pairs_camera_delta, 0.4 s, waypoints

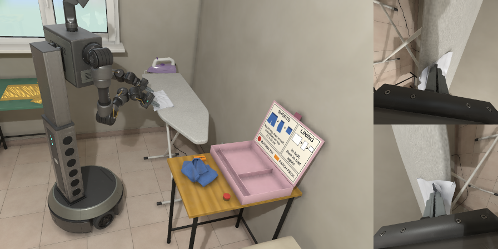R -215 -142 1989, 68 33 66, -57 80 19, 2. L -279 -264 2173, 74 44 50, 62 -72 -29, 2. Base. Camera 1049, 9 -84 -53

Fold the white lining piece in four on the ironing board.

R: position x=-7 y=+3 z=+0 rotation rx=-0.4 ry=-0.3 rz=+0.4 grip=-2 | L: position x=-15 y=+4 z=-3 rotation rx=-0.1 ry=-0.3 rz=+0.4 grip=-2 | base forward=+0 left=+0 turn_left=+0.0
